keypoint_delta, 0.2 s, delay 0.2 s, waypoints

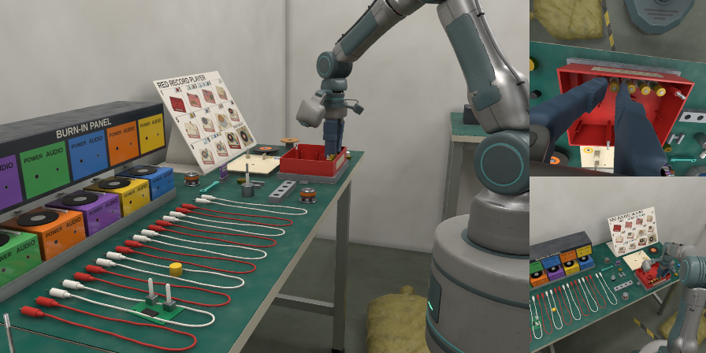R 187 325 1316, -2 100 -4, -50 -4 -86, 18. Base. Camera 382, 0 29 96, 100 1 0

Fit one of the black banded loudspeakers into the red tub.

R500482499500500502500500502
